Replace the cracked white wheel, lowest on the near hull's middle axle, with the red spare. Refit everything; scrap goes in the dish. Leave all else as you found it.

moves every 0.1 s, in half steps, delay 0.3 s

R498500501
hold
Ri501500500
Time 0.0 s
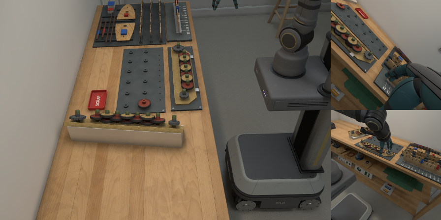C543 R560665598500600500400500499080t513490603i520589604m505590605e627603536

Rm501500500
Ri502500500m502500500
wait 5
B503503500
B509511500
B518522500
B526532500
B533540500
B537545500
B539547500
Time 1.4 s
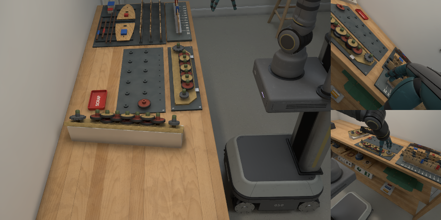C543 R557665594500600500400500499080t513490603i520589604m505590605e623603531

B538546501
B535542501
B530536500
B523528500
B514518500
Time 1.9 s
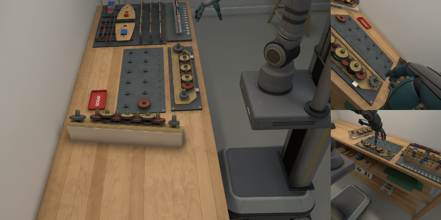C543 R537665569500600500400500499080t513490603i520589604m505590605e604603507

hold
hold
hold
hold
hold
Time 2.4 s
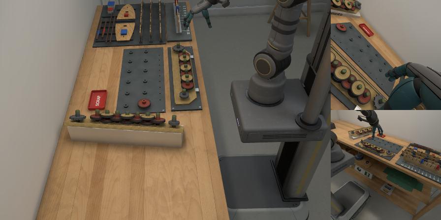C543 R527665556500600500400500499080t513490603i520589604m505590605e593603495

hold
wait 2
R498498501e502508499
Re503518497
Re502528496
Re503534495
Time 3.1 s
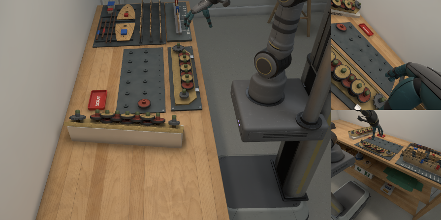C543 R527665557500600500400500499080t513490603i520589604m505590605e593603495

Re503540495
Re503546495
Re502550496
Re502550499
Re502550499
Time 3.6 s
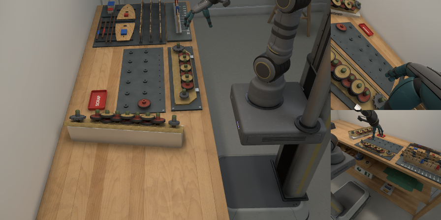C543 R527665557500600500400500499080t513490603i520589604m505590605e594609494

Re500546500
Re498542501
Re498534501
R498502501e498526501
Re500516500
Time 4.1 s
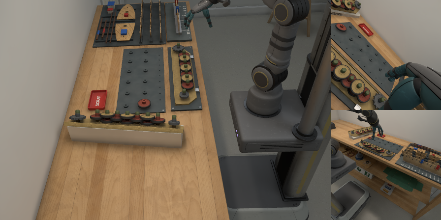C543 R527665557500600500400500499080t513490603i520589604m505590605e594620494

hold
hold
hold
R486520496t500504501i500493501m500496500
R474540491t500509501i500487501m500490500
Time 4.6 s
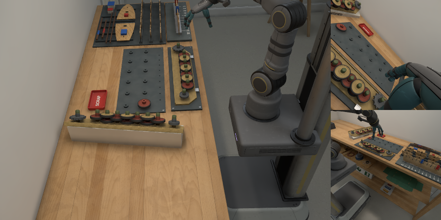C543 R527665557500600500400500499080t513490603i520589604m505590605e594625494

R457572484500498500500t500511501m500488500
R446594480t500506500i500496500m500490500
R442610479500496500500t500504500i500498500m500495500
R442614479t500505500i500497500
R454598484t501522500i499488500m500491499
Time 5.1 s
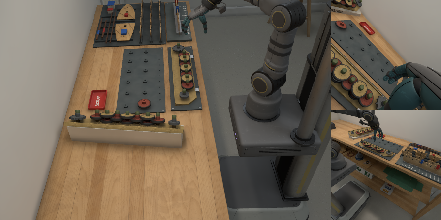C543 R522673555500600500400500498066t513499605i520577605m505580605e594625494

R465576488501498502500t500505500i500498500m500497500
R481544493t500498500i500502500m500501500
Ri501506500
R497506500m500503500
hold
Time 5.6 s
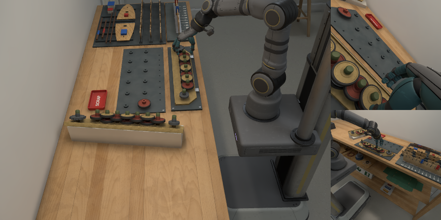C543 R512694551500600500400500496047t513512605i519571606m505572605e589625499

hold
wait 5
R498514501
R498530501
R498540501
R500540500
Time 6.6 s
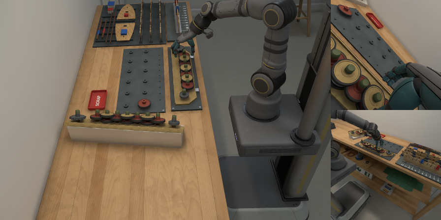C543 R512695551499600500400499496059t513504605i520575606m505576605e588625499

R500536500
R502532499
R500522500
R500510500
hold
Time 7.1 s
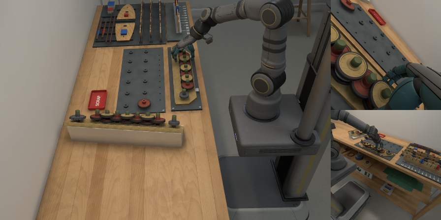C543 R512702551499600500400499496059t513504605i520575606m505576605e586625501

Rt500501500i500498500m500497501
Rt500504500i500496500m500495501
Rm500495500
Ri500496500m500495500
R500502500499500498500t500503500i500496500m500495500
Rt500498500i500496500m500495500
